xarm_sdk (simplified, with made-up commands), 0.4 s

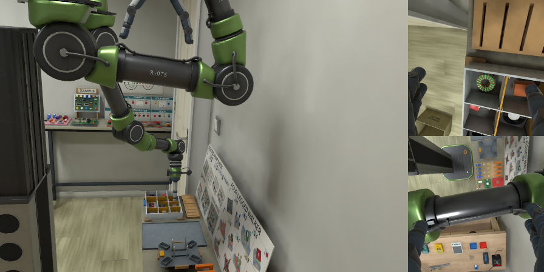R 273 -202 1619, 0 0 -100, 100 0 0, 126, tips 0 -75 146, 12 74 147, -12 74 147. L 419 520 846, 0 22 -98, -1 -98 -22, 126, tips 0 76 145, 12 -74 146, -12 -74 147. Base. Camera 235 -981 1625, 20 93 -30, 98 -18 8
right.set_servo_cartesian([273.4, -201.9, 1619.0, -179.9, 0.0, 90.0])
right.set_gripper_position(850)
right.move_thumb(0.0, -74.8, 145.6)
right.move_index(11.5, 73.6, 146.7)
right.move_middle(-11.5, 73.6, 146.7)
left.set_servo_cartesian([419.3, 520.2, 845.9, -167.3, 0.3, -0.4])
left.set_gripper_position(850)
left.move_thumb(0.0, 75.8, 145.1)
left.move_index(11.5, -73.9, 146.5)
left.move_middle(-11.5, -74.0, 146.6)
base.move(0.0, 0.0, 0.0)

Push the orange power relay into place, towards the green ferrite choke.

right.set_servo_cartesian([273.7, -201.6, 1618.9, -179.9, 0.0, 90.0])
left.set_servo_cartesian([414.6, 519.6, 843.5, -167.2, -0.1, -1.4])
left.move_thumb(0.0, 74.4, 146.0)
left.move_index(11.5, -73.8, 146.6)
left.move_middle(-11.5, -73.9, 146.7)
base.move(0.1, -0.2, 0.0)
